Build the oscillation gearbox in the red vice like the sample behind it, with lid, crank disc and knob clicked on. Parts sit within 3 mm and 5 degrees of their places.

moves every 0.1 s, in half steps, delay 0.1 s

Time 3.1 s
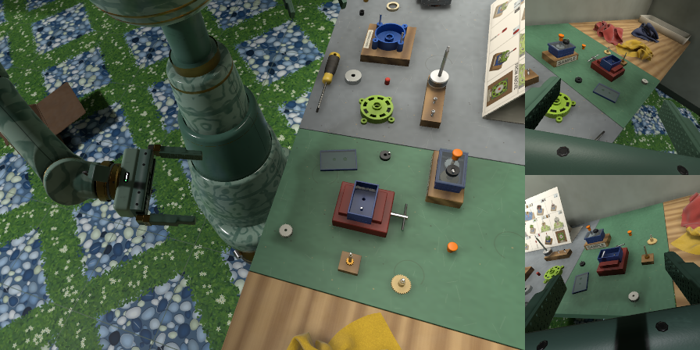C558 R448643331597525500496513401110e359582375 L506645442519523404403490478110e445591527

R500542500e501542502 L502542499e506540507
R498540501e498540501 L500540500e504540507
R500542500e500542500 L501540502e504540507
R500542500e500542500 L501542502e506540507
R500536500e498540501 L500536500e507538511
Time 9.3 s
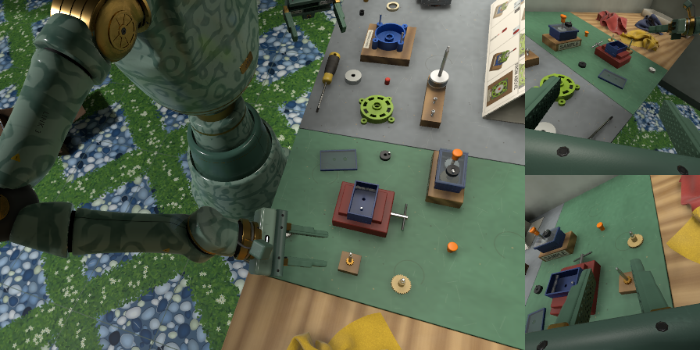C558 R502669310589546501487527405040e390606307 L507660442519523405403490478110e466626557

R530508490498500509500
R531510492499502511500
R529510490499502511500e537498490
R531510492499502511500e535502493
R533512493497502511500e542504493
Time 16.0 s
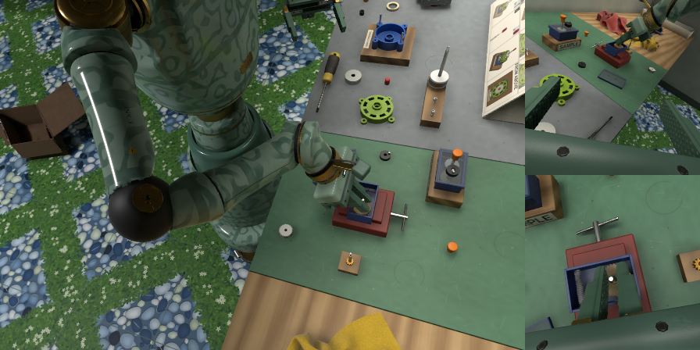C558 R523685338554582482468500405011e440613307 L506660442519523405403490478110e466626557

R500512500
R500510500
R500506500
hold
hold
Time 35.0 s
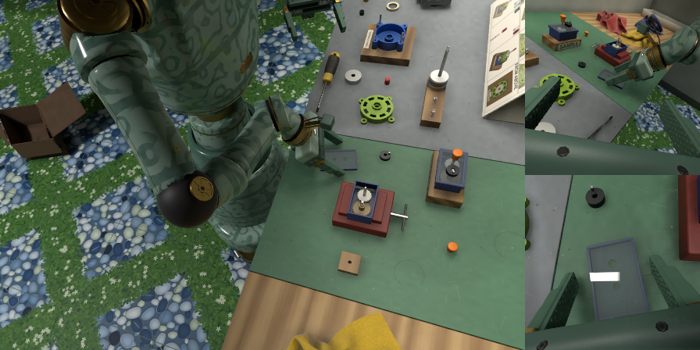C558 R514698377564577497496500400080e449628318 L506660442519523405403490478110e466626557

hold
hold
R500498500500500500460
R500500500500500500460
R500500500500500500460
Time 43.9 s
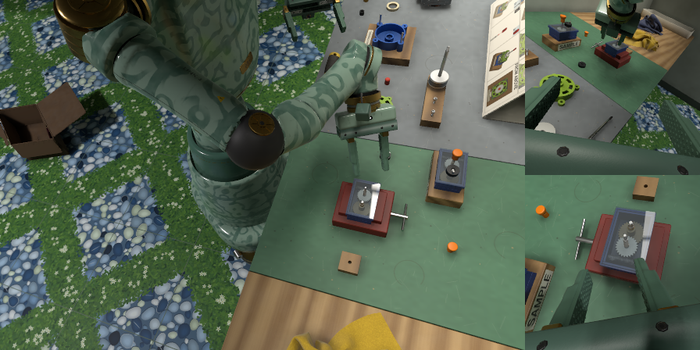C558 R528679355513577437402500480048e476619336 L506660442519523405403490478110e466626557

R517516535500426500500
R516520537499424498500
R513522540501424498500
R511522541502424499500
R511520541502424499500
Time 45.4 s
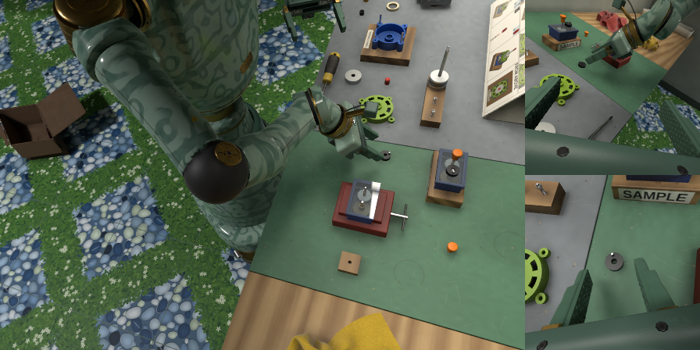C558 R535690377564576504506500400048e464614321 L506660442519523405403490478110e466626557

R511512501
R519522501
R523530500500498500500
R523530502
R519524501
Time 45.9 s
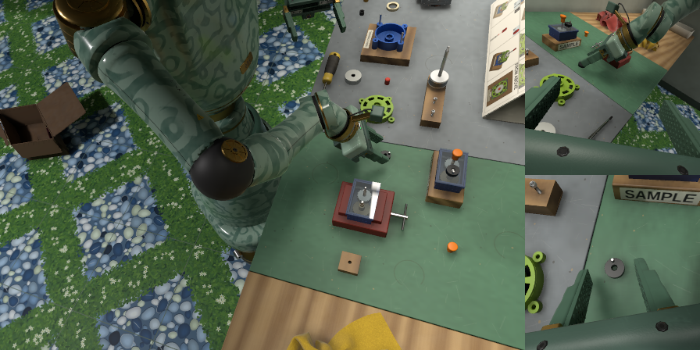C558 R538694377564577505508500400048e466616323 L506660442519523405403490478110e466626557

R513516503
R508510500
hold
hold
hold
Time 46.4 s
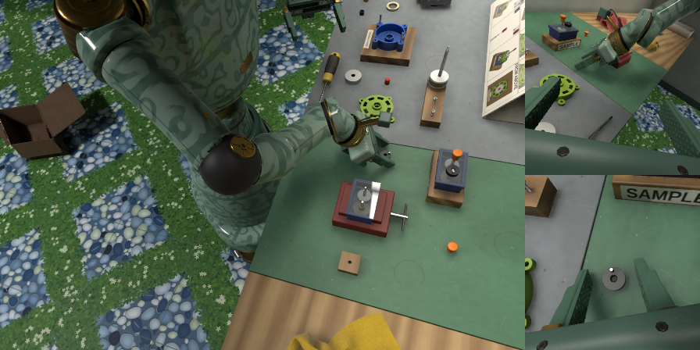C558 R542699377564577505508500400048e468618326 L506660442519523405403490478110e466626557

R500498500500500500460
R500498500500500500460
R500498500500500500463
hold
R498500501
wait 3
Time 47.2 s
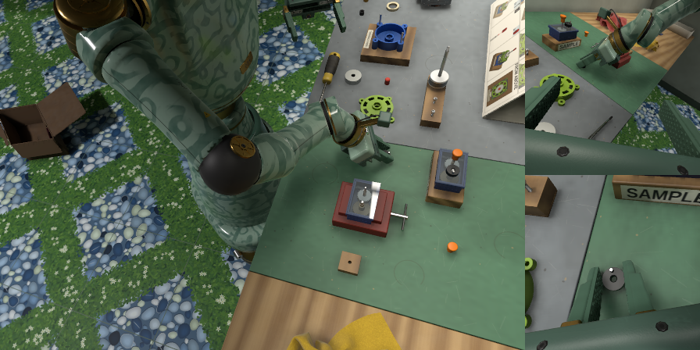C558 R542699377564577505508500400024e468618326 L506660442519523405403490478110e466626557

R500490500500506500500
R499480498500512500500
R498466492500530500500e507492504
R496456485500548500500
R494448477500562500500
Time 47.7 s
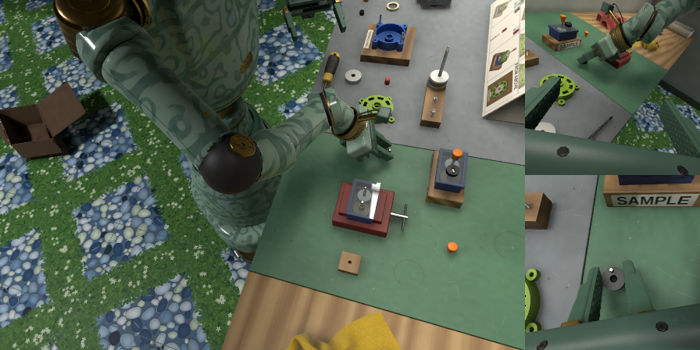C558 R541693376564576496493500400024e468618326 L506660442519523405403490478110e466626557

R488448468499570502500
R483450459499574502500
R479454452498574501500
R473462443498574501500
R469468436498576501500e511500510
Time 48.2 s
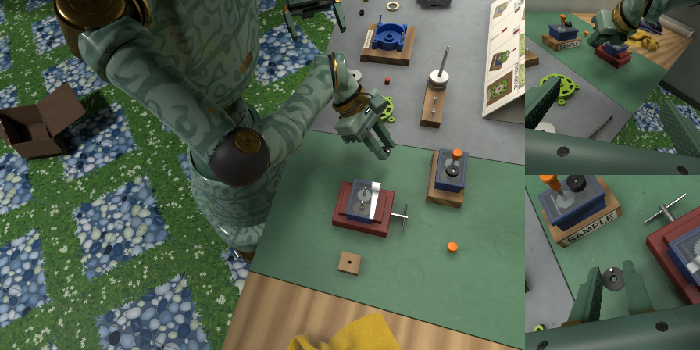C558 R537681366549577460436500423024e471619330 L506660442519523405403490478110e466626557

R466472432498576501500e510494506
R464472433498576501500e509486504
R461470432498576501500e510476499
R462472433499576502500
R463478439501574502500
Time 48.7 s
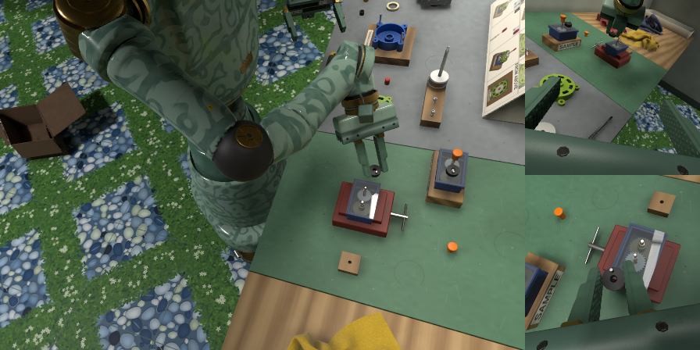C558 R528674349514577437402500479024e473617331 L506660442519523405403490478110e466626557

R465486445501572502500
R470506456500558500500
R479524466500540500500
R487532481500520500500
R494528491500508500500
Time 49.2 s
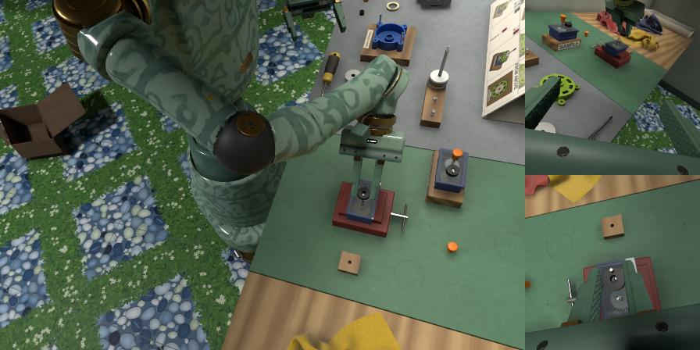C558 R521675337481577439404500529024e475611330 L506660442519523405403490478110e466626557

R498516499
hold
hold
R500500500
R502504501500498500500
R502506501
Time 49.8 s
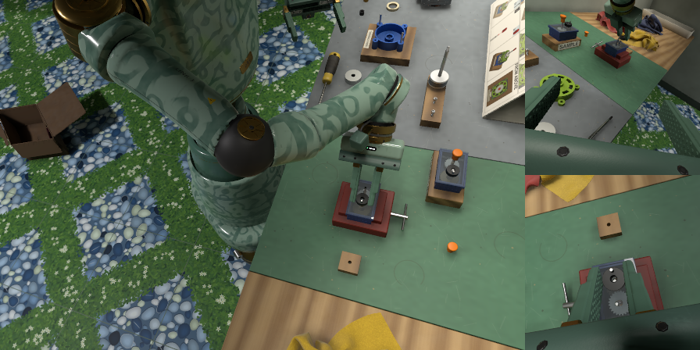C558 R520678337481577439405500530024e474613331 L506660442519523405403490478110e466626557

R501508502
R500510500
R500512500
R498510501
R498512501
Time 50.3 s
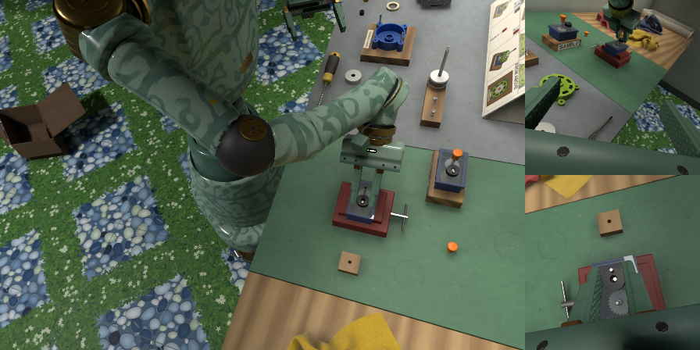C558 R521680337481576438404500529024e474615332 L506660442519523405403490478110e466626557

R499514498
R500506500
hold
hold
R500500500
R500496500
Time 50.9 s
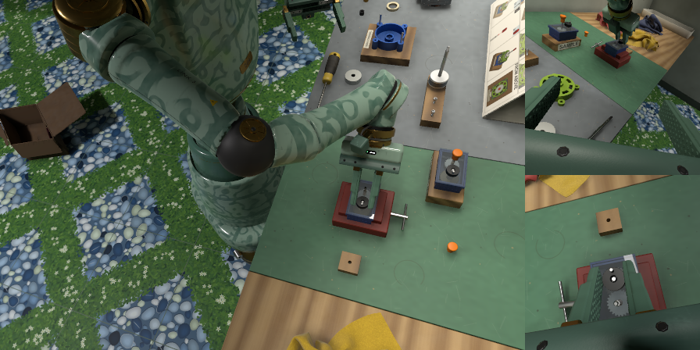C558 R521681337481576438404500529024e474616332 L506660442519523405403490478110e466626557

hold
hold
hold
R501498502
R501500502500500500515
R501500502500500500506
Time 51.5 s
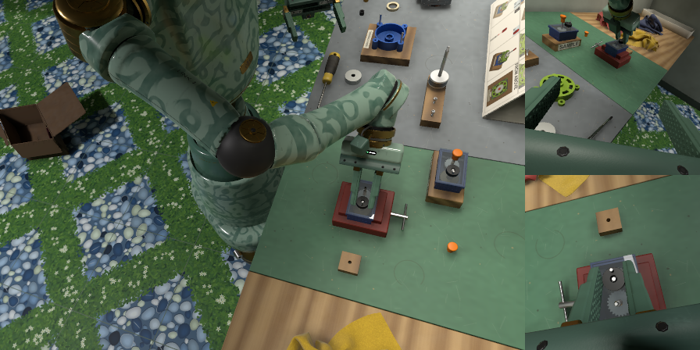C558 R521681337481577439404500529024e474616332 L506660442519523405403490478110e466626557

hold
hold
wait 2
R500488500
R501476498500498500500
R516468492498486501500
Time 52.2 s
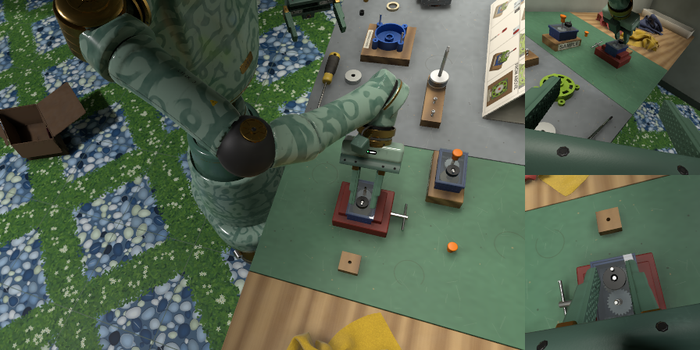C558 R521681337481577439404500529030e474616332 L506660442519523405403490478110e466626557

R533470483496470501512
R556490475494450502500
R571512469494434500500
R578526467493426498500
R583530468493424496500
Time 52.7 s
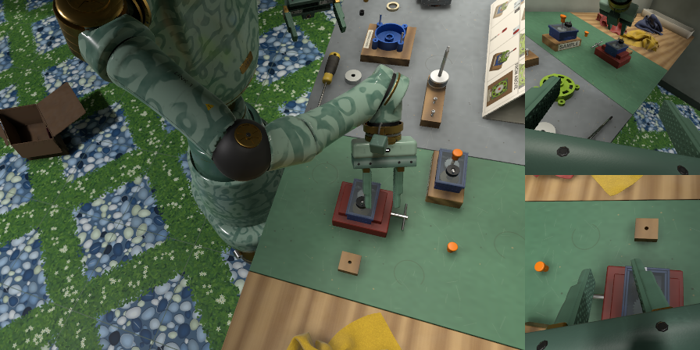C558 R531677332501575433400499497042e472617330 L506660442519523405403490478110e466626557

R583532470493424496500
R582532472492424494500
R570532476494430493500
R557532479496438493500e487490481
R538526486497454495500
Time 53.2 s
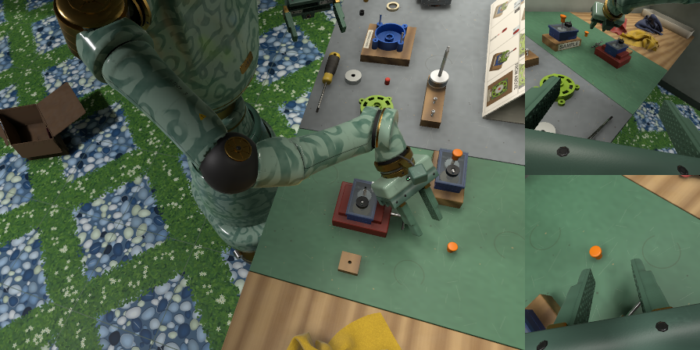C558 R552685324544570444422499437042e468618326 L506660442519523405403490478110e466626557

R523516492499470496500
R509508496
hold
R500500500500498500500
hold
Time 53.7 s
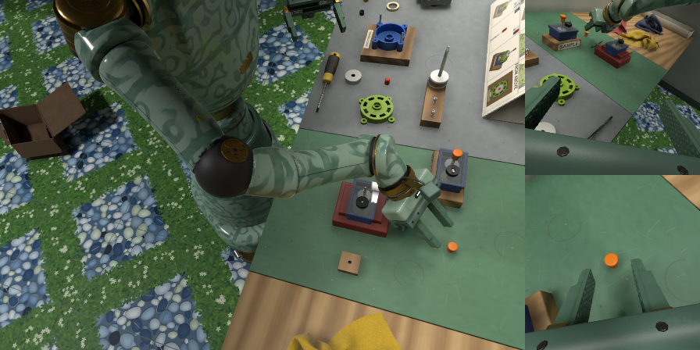C558 R558689322558568455439500421042e466617324 L506660442519523405403490478110e466626557

hold
R503504497
R511512493
R518520491501500498500
R523526486
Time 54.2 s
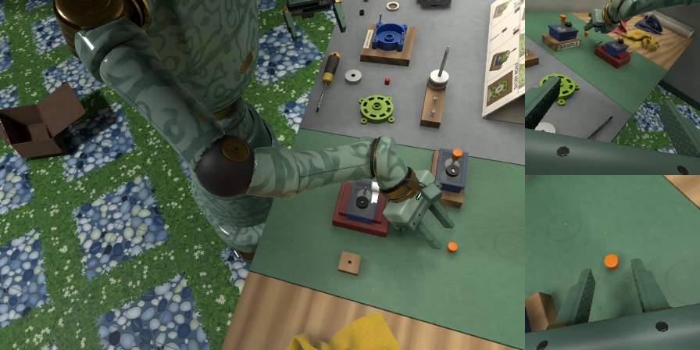C558 R559690321558568455440499420042e467617325 L506660442519523405403490478110e466626557

R523526486
R519522487
R512514491
R507508494
hold
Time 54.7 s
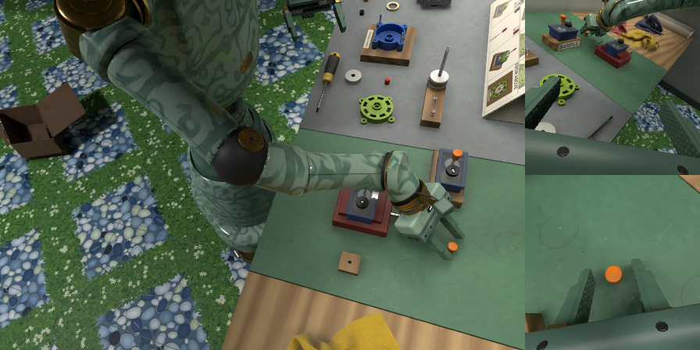C558 R564696318559568456440500420042e471621332 L506660442519523405403490478110e466626557

hold
hold
R500498500500502500460
R500500500500502500460
R500500500500500500470
hold
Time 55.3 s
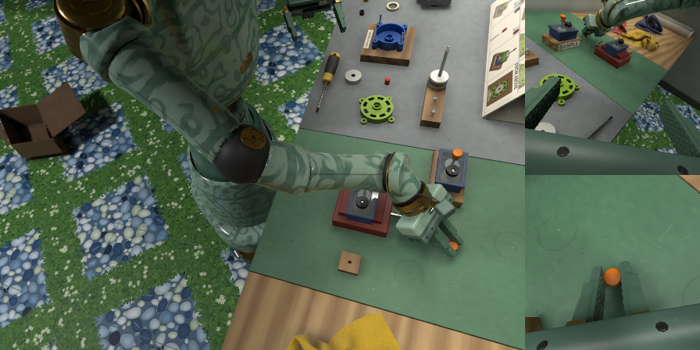C558 R565697317558568455439500421017e472621332 L506660442519523405403490478110e466626557

hold
hold
R498488501
R495476503500498500500
R477462516500496500500
R454454529500494500500
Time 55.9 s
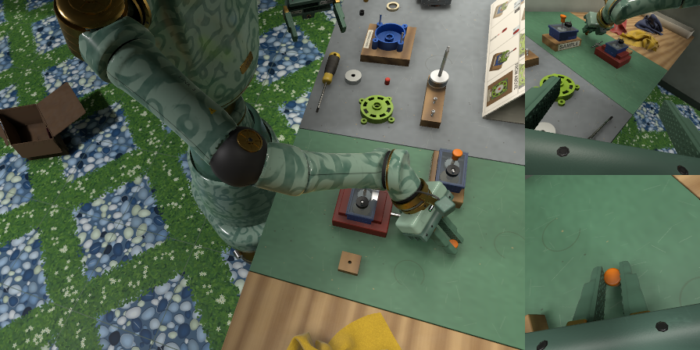C558 R564694318559568456440500420017e471620330 L506660442519523405403490478110e466626557

R433450542500492500500
R422450549500490500500
R417452555501490502500e448474450
R415452555501490502500e452476459
R415452555500490500500e454480465
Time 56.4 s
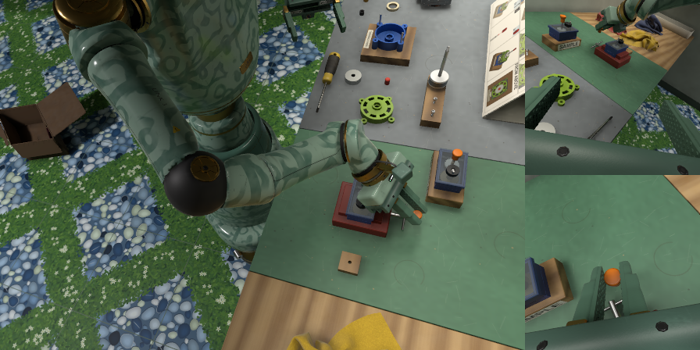C558 R545681330562568461447500415017e458613316 L506660442519523405403490478110e466626557

R417452553500490500500
R424458549500492500500
R434466542500494500500
R456488530500496500500
R477508516
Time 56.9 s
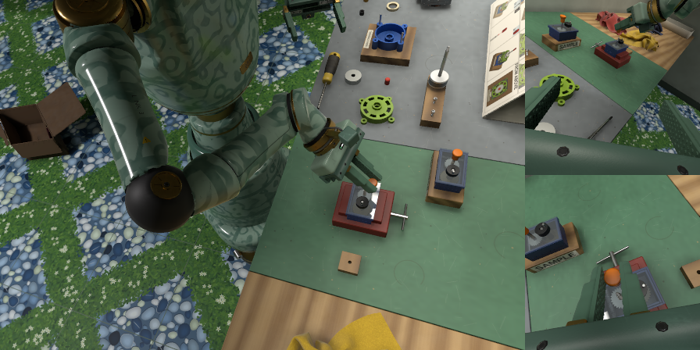C558 R526670343565568466453501412017e447610309 L506660442519523405403490478110e466626557

R491512506
hold
hold
R500500500
R500504500
R501508498
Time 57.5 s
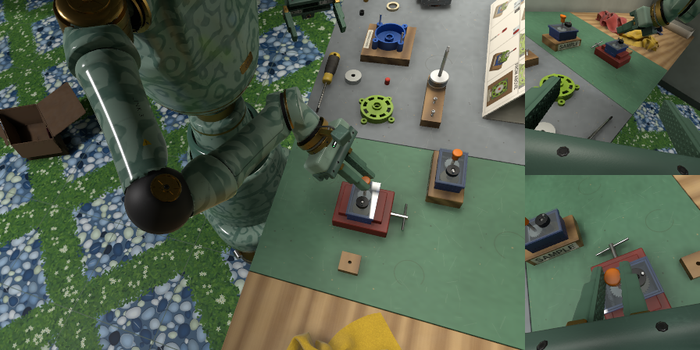C558 R524672344565568466454501411017e446611309 L506660442519523405403490478110e466626557

R501510498
R500510500
R498510501
R498510501
R500510500
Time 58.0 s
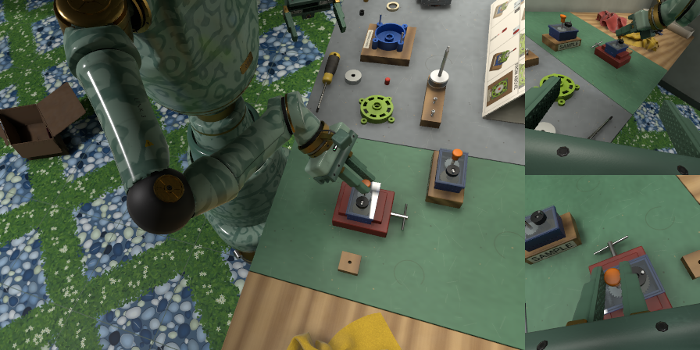C558 R524675344565568466454500411017e446612309 L506660442519523405403490478110e466626557

R500510500
R500508500
R498508501
R500508500
hold
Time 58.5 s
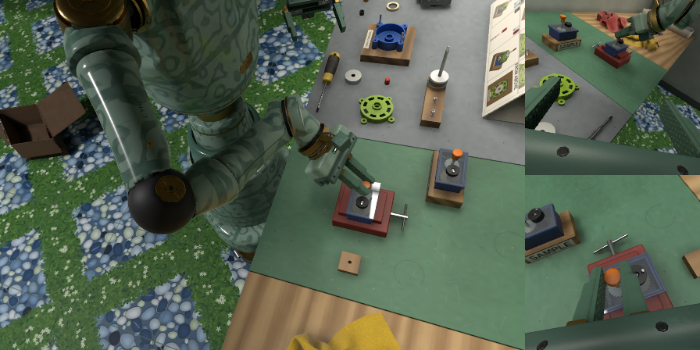C558 R525676344566567466454501411017e446613310 L506660443519523405403490478110e466626557

hold
R498504501
R498500501
R500496500
R500492500
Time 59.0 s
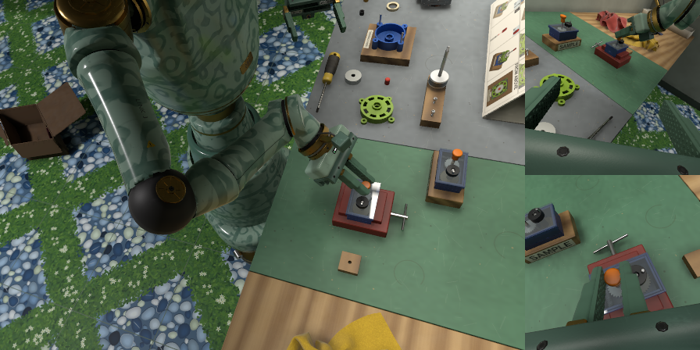C558 R524676344566567466454501411017e446614310 L506660442519523405403490478110e466626557

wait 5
R500496500
hold
hold
R500500500
R500504500500500500515
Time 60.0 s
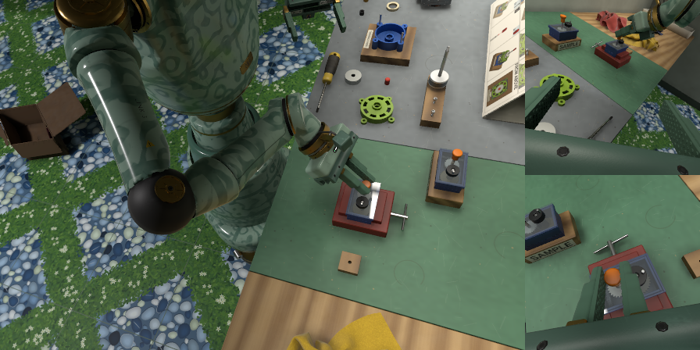C558 R525676344565568466454501411017e446613310 L506660442519523405403490478110e466626557

R498504501500500500511
hold
hold
hold
R496492501
R493482504
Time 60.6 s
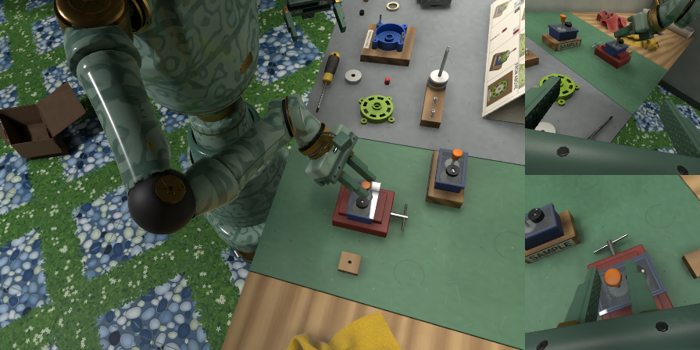C558 R525676344565568466454501411028e446613310 L506660442519523405403490478110e466626557

R486466508
R478450512500500500532
R472434513e490468486
R467424517
R469428514
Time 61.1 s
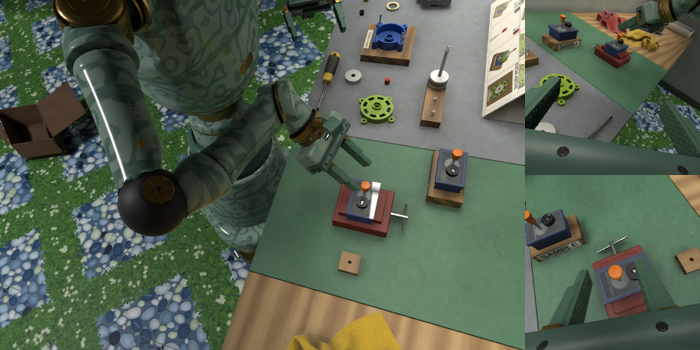C558 R520666346565568466454501411060e444609308 L506660442519523405403490478110e466626557

R474440513
R482458509
R489474507
R495488503
hold
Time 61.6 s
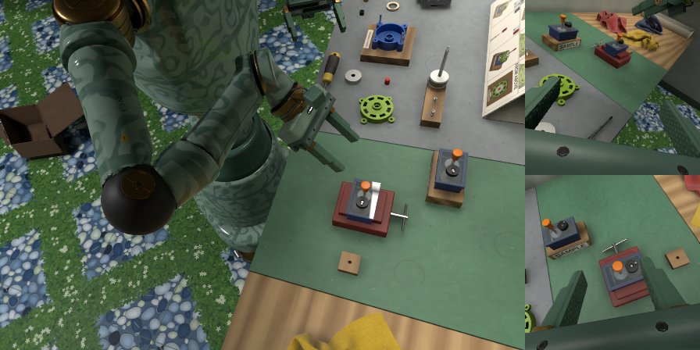C558 R514652349565568466454501411060e443604306 L506660442519523405403490478110e466626557

hold
hold
hold
hold
hold
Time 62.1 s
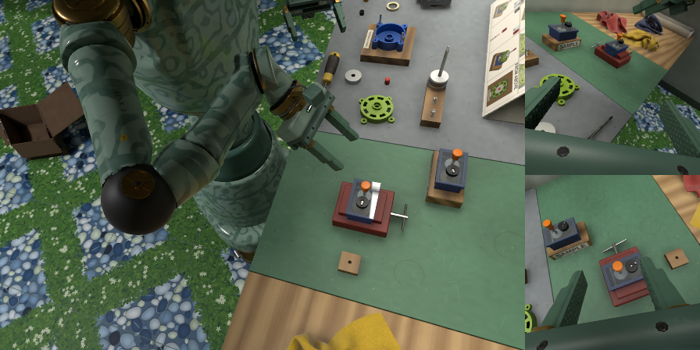C558 R514652349565568466453501411060e443603306 L506660442519523405403490478110e466626557

hold
R500498500
hold
hold
hold
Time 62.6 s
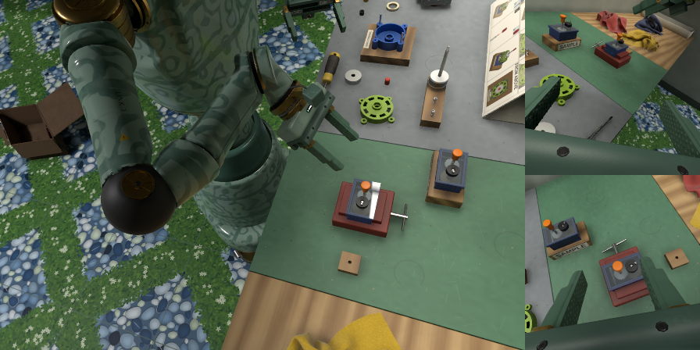C558 R514652349565568466453501411060e443603306 L506660442519523405403490478110e466626557

done
